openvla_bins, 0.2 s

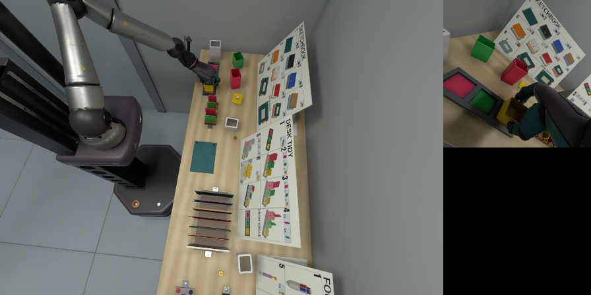R -62 -320 1005, 5 42 91, 99 8 -9, 38, tips 15 20 124, 24 73 125, 6 74 125, -10 43 56, -22 42 51. Base. Camera 881, 1 -36 -93

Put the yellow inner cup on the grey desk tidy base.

128 129 132 128 130 127 63 128 128 128 128 128 128 128 128 128 128 128 128 128 128 128 128 128 128
